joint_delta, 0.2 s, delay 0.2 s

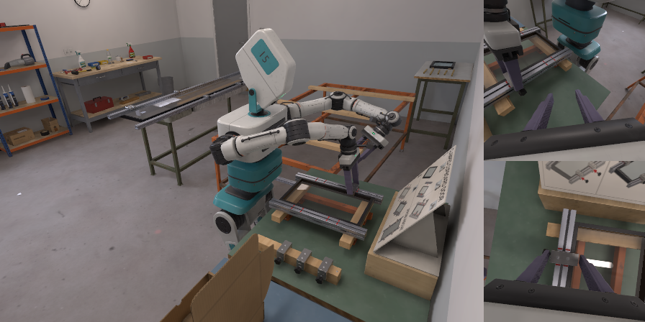R joints 112 -12 -114 72 -71 69 78, 479 116 123, 21 0 -98, 1 -100 0, 76. L joints 102 52 -110 70 -42 106 -104, 413 291 170, -51 -46 -73, -78 60 17, 56. Torso joints 377. Base. Camera 772 -1075 880, -53 71 -47, 81 58 -5

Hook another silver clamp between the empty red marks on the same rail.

R552558529564520528500504 L500500500501500500501500 B500500500
